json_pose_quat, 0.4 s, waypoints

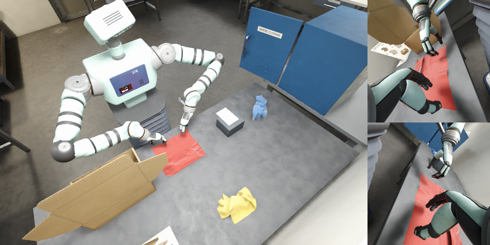R 319 -22 41, 0 0 -100, 45 89 0, 48, tips 13 9 104, 18 69 105, 3 71 105. L 330 155 56, -1 0 -100, -56 83 1, 36, tips 13 -16 104, 17 -64 105, 4 -66 105. Base. Camera 884 -138 925, -54 28 -79, 54 84 -7
{"right": {"position": [0.319, -0.022, 0.041], "rotation": [0.000, 0.233, 0.972, -0.002], "gripper": 0.048, "thumb": [0.013, 0.009, 0.104], "index": [0.018, 0.069, 0.105], "middle": [0.003, 0.071, 0.105]}, "left": {"position": [0.330, 0.155, 0.056], "rotation": [0.004, 0.293, -0.956, -0.003], "gripper": 0.036, "thumb": [0.013, -0.016, 0.104], "index": [0.017, -0.064, 0.105], "middle": [0.004, -0.066, 0.105]}, "base": [0.000, 0.000, 0.000]}

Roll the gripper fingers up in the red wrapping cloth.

{"right": {"position": [0.320, -0.037, 0.043], "rotation": [0.001, 0.363, 0.932, -0.001], "gripper": 0.036, "thumb": [0.013, 0.015, 0.104], "index": [0.018, 0.064, 0.105], "middle": [0.003, 0.063, 0.105]}, "left": {"position": [0.326, 0.155, 0.044], "rotation": [0.002, 0.363, -0.932, -0.001], "thumb": [0.013, -0.015, 0.104], "middle": [0.004, -0.063, 0.104]}}
